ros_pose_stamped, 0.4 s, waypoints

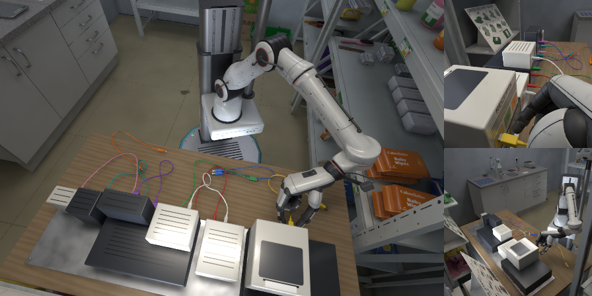R 729 31 115, 55 -25 -80, -42 -91 0, 15, tips 22 41 177, 22 92 178, 9 62 106, -14 57 94, -31 55 85. Base. Camera 866 -269 810, -54 18 -82, 23 97 5
pose: {position: {x: 0.7294, y: 0.0308, z: 0.1153}, orientation: {x: 0.926, y: -0.204, z: 0.309, w: 0.066}}
gripper: {position: 0.0148}
thumb: {thumb_x: 0.0216, thumb_y: 0.0406, thumb_z: 0.1767}
index: {index_x: 0.0220, index_y: 0.0917, index_z: 0.1780}
middle: {middle_x: 0.0091, middle_y: 0.0616, middle_z: 0.1057}
ring: {ring_x: -0.0142, ring_y: 0.0570, ring_z: 0.0939}
little: {little_x: -0.0306, little_y: 0.0551, little_z: 0.0847}
base: {forward: 0.0000, left: 0.0000, turn_left: 0.000}

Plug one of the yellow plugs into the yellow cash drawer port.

pose: {position: {x: 0.7297, y: 0.0319, z: 0.1163}, orientation: {x: 0.926, y: -0.203, z: 0.311, w: 0.066}}
gripper: {position: 0.0149}
thumb: {thumb_x: 0.0217, thumb_y: 0.0406, thumb_z: 0.1767}
index: {index_x: 0.0218, index_y: 0.0922, index_z: 0.1780}
middle: {middle_x: 0.0089, middle_y: 0.0613, middle_z: 0.1057}
ring: {ring_x: -0.0143, ring_y: 0.0571, ring_z: 0.0938}
little: {little_x: -0.0295, little_y: 0.0552, little_z: 0.0842}
base: {forward: -0.0001, left: 0.0000, turn_left: 0.000}
